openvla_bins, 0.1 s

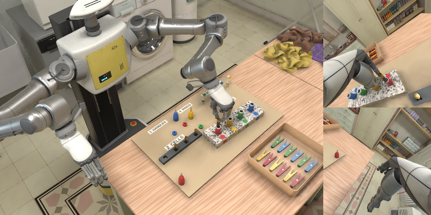R -228 195 968, 6 68 73, 64 53 -55, 104, tips 9 -10 133, 25 112 135, 7 113 135, -11 113 131. L 242 44 1212, 8 69 72, -71 -47 53, 2, tips 16 -37 134, 17 -61 135, 7 -48 71, -11 -45 63. Base. Camera 1076, -6 -68 -73

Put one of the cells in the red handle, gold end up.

128 128 128 128 128 128 255 128 128 128 128 128 128 128 128 128 128 128 128 128 128 129 123 129 130 0 128 128 128 128 128 128 128 128 128 128 128 128 128 128 128
